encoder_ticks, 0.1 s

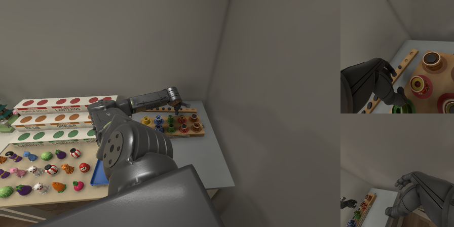R joints -5 50 -47 136 15 -18 111, 309 -3 148, -8 99 -14, 97 4 -25, 55, tips 12 6 104, 20 73 106, 6 73 105, -9 34 55, -18 32 50. L joints -46 58 40 105 37 -62 56, 334 607 84, 0 -1 -100, -60 -80 1, 19, tips 14 -17 90, 14 -61 92, 5 -36 62, -8 -34 56, -18 -32 50. Torso joints 753. Base. Head 69 44. Camera 80 79 627, 26 67 -69, 93 -36 0
1997,2622,1517,3601,2216,1846,3307,55,12,6,104,20,73,106,6,73,105,-9,34,55,-18,32,50,1524,2709,2502,3244,2471,1339,2680,19,14,-17,90,14,-61,92,5,-36,62,-8,-34,56,-18,-32,50,753,0,0,2048,2835,2547

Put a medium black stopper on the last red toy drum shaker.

1997,2621,1516,3601,2217,1846,3307,55,12,5,104,20,73,106,5,72,105,-9,34,55,-18,32,50,1594,2787,2433,3045,2538,1430,2630,19,14,-17,90,13,-61,92,5,-36,61,-8,-34,55,-17,-33,50,752,0,0,2048,2834,2547
